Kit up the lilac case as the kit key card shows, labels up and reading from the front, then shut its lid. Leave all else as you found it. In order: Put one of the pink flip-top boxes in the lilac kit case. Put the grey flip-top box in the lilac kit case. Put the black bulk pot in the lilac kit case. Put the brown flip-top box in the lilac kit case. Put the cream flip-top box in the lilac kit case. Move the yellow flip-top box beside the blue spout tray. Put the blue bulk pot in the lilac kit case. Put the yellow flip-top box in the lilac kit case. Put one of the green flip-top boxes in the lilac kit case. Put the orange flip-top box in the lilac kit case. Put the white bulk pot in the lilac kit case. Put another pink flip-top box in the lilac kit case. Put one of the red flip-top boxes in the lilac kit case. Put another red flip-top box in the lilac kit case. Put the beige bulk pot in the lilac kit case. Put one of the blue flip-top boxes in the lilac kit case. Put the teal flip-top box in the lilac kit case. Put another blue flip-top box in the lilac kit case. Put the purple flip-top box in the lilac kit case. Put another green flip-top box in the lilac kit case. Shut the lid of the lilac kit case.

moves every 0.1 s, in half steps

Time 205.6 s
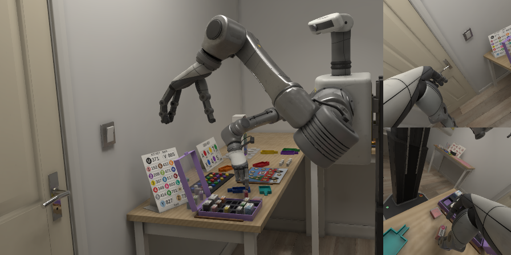C509 R550636699510600501500501400030t513519634i516582635m507547580r489543572e615566766 L497538531500600500593500463104t509510633i525388635m507387635r489387631e568544473

R506500500499500521500
R504500501499500509500
hold
hold
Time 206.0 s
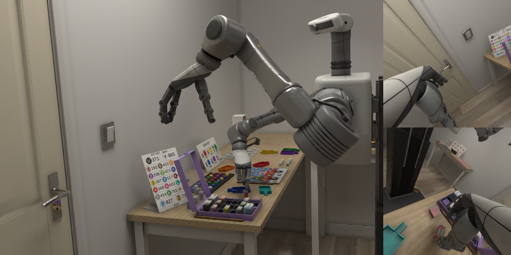C509 R550636699500600500500500400030t513519634i516582635m507547580r489543572e620566767 L497538531500600500593500463104t509510633i525388635m507387635r489387631e568544473

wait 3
R503500501
hold
R503500501
hold
hold
R501510502
